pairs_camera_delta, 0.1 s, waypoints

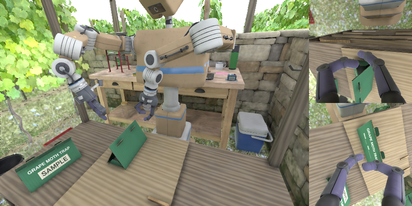R -215 60 605, 43 78 46, 68 6 -73, 0, tips 0 0 146, 0 11 108. L -48 78 735, -17 84 52, 91 34 -25, 0, tips 0 0 146, 0 -11 108. Base. Camera 469, -6 -90 -43

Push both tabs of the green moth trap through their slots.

R: position x=+1 y=+1 z=+1 rotation rx=+0.1 ry=+0.0 rz=+0.0 thumb thumb_x=+0 thumb_y=-1 thumb_z=+0 index index_x=+0 index_y=+0 index_z=+0 | L: position x=-6 y=+3 z=+16 rotation rx=-0.8 ry=+0.8 rz=-1.5 thumb thumb_x=+0 thumb_y=+0 thumb_z=+0 index index_x=+0 index_y=+0 index_z=+1 | base forward=+1 left=+0 turn_left=-0.1
